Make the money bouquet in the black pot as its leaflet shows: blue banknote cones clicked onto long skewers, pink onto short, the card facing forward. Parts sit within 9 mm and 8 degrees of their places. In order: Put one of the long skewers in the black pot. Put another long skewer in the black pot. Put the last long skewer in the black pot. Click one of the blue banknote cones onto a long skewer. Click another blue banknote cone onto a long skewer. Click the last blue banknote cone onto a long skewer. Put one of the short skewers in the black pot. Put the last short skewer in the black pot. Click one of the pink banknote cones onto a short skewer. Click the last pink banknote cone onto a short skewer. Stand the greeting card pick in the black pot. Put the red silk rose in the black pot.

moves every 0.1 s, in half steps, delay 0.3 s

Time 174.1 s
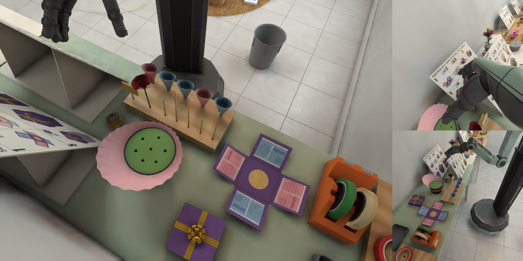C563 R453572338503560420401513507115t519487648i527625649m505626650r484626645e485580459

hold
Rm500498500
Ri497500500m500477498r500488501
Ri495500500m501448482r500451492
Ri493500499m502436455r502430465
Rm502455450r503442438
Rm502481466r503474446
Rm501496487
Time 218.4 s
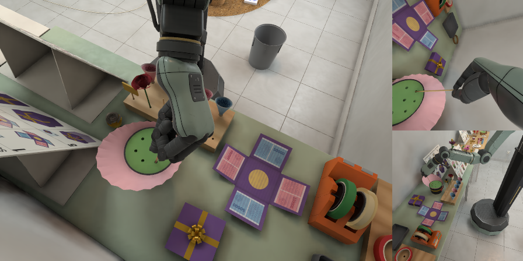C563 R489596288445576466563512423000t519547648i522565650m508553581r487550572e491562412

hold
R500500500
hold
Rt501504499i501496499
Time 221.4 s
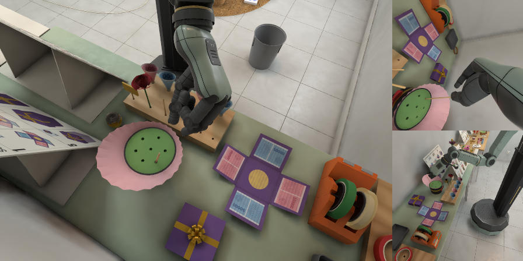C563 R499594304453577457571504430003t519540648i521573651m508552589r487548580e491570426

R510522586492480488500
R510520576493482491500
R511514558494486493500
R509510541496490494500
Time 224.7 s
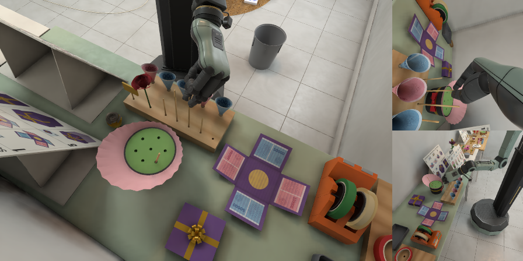C563 R503610328450576459548485414000t519545649i522565651m508552589r487548580e488579458

Rm500500496r500500496
Rm500500496r500500497
Rr500501497
hold
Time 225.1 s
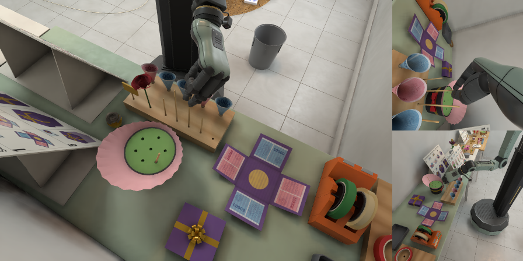C563 R503610328450576459548485414000t520545648i522564650m508552585r487548576e488579458

R498492499m500501498r500501498
R496478498
R496464498
R496454498
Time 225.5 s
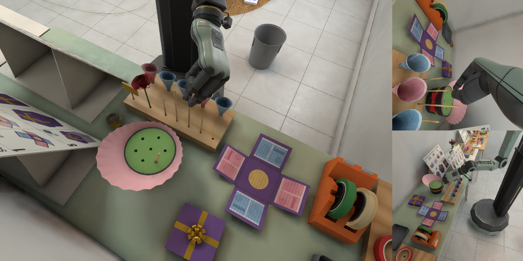C563 R503610328450576459548485414000t520545648i522564650m508552582r487549572e488579458

R493444495
R487436488503502499500
R477430477505504498500
R469428465
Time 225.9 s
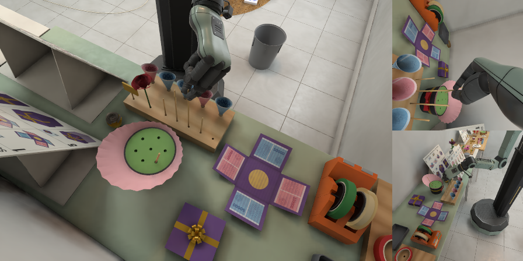C563 R502602328450576459548485414000t520545648i522564650m508553580r487550571e489579457

R462434456505502498500
R458448450505504498500
R452464443505504498500
R448482437505502498500
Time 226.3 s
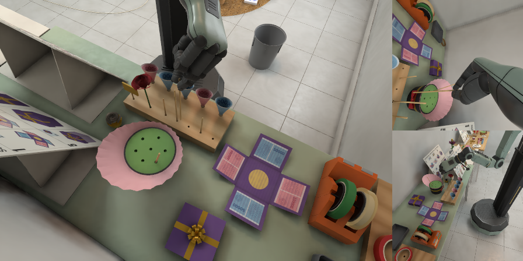C563 R496586322450578462547487413000t519545648i522564650m508553580r487550571e490578448

R444498431505502498500
R440510425503504497500
R443516429503504497500
R450518438505504498500
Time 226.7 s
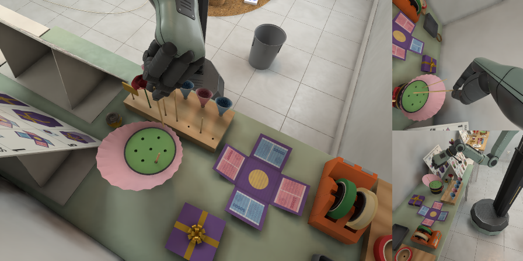C563 R485580309451580466544490411000t519545648i522564650m508553580r487550571e489573432

R460518449505504498500
R474518463503502497500
R485514479503502497500
hold
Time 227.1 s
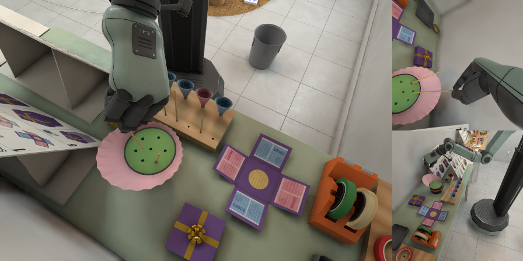C563 R473584294451583472541494409000t519545648i522564650m508553580r487550571e485567418

hold
R502500501
hold
R500502500498500499500
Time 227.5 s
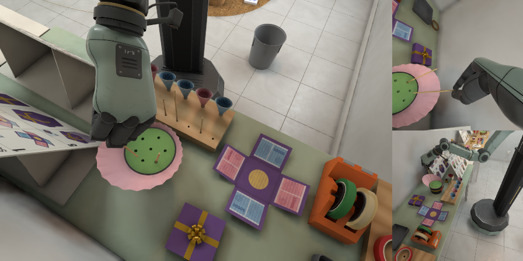C563 R471586290452584475540495408000t519545648i522564650m508553580r487550571e484563413

R500502500497500497500
R500500500497500497500
R500498500497502497500
hold
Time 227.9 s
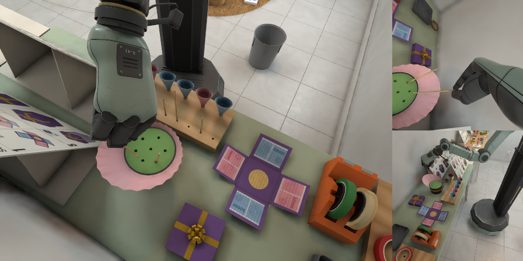C563 R471586290453584474540494408000t519545648i522564650m508553580r487550571e484563413

hold
R504514502
R506524502501500498500
R504524502
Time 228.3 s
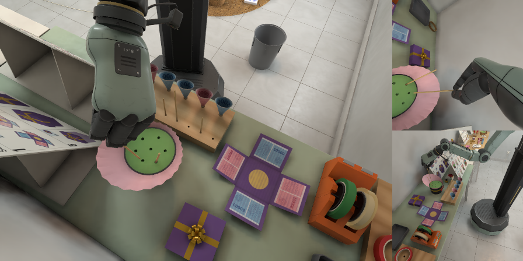C563 R471586290454585473539492408000t519545648i522564650m508553580r487550571e483564414

R502518501
R501518503
R503518503
R503524503
